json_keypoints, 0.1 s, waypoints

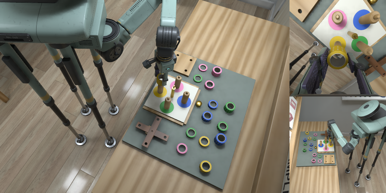R 477 -152 1017, 0 0 -100, 34 -94 0, 43. Base. Camera 419 -686 1819, -2 48 -88, 100 3 0
{"arm": {"points": [476.8, -152.3, 1137.4, 466.5, -122.4, 1017.4, 488.2, -182.1, 1017.5]}, "base": [0.0, 0.0, 0.000]}

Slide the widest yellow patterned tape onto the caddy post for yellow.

{"arm": {"points": [476.5, -151.9, 1130.0, 466.3, -124.9, 1009.8, 486.5, -180.5, 1010.2]}, "base": [-0.2, 0.0, 0.000]}
